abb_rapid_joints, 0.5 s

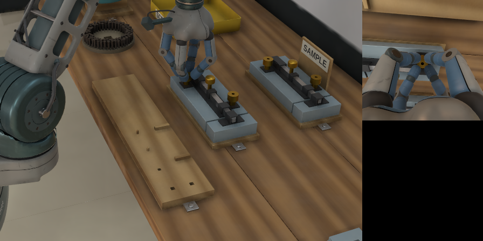R joints -5 -38 33 80 1 67 -20, 558 321 59, 0 0 -100, 46 89 0, 17, tips 0 -18 157, 18 0 157, 0 18 157, -18 0 156. Torso joints 507. Base. Camera 335 -836 730, 15 81 -57, 99 -16 3
MoveAbsJ [-4.7,-38.2,33.4,79.8,0.5,66.6,-20.5], vmax, fine, tool0;
g_MoveTo 17.0;
Set_thumb [0.0,-17.9,156.7];
Set_index [17.7,0.0,156.8];
Set_middle [0.0,18.1,156.9];
Set_ring [-18.3,0.0,156.2];
Set_torso [507.5];
Set_base [0.0,0.0,0.0];

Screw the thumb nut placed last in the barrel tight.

MoveAbsJ [-11.1,-29.7,31.2,83.2,0.2,65.5,38.0], vmax, fine, tool0;
g_MoveTo 2.5;
Set_thumb [0.0,-10.0,153.1];
Set_index [5.9,0.0,151.2];
Set_middle [0.0,5.1,150.7];
Set_ring [-8.2,0.0,151.2];
